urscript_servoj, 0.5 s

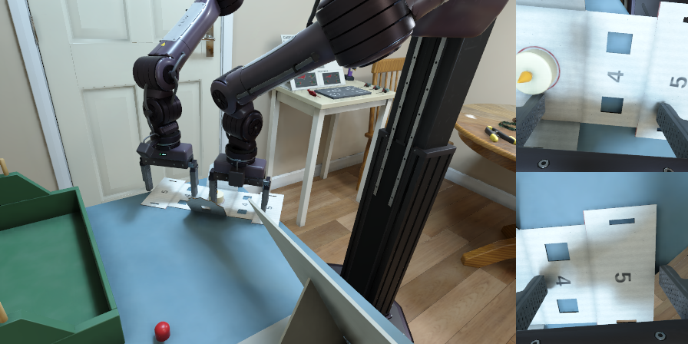R joints 63 23 -105 57 -56 -5 70, 505 -181 18, -3 3 -100, 82 -57 -4, 110. L joints 61 -2 -112 66 -59 -19 33, 374 -53 21, 0 0 -100, -82 58 0, 110. Torso joints 858. Base. Camera 628 521 462, -40 -78 -48, -90 43 7
servoj([1.1032, 0.4074, -1.8331, 0.9934, -0.9747, -0.0909, 1.2184]) # right
rq_move(0) # right
servoj([1.0640, -0.0314, -1.9554, 1.1569, -1.0301, -0.3251, 0.5814]) # left
rq_move(1) # left
set_torso([0.858])
set_base([0.000, 0.000, 0.0000])

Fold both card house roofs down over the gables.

servoj([1.1220, 0.4568, -1.8687, 1.0446, -0.9614, -0.0710, 1.0953]) # right
servoj([1.0381, 0.1209, -1.9540, 1.4012, -1.0080, -0.4687, 0.7643]) # left
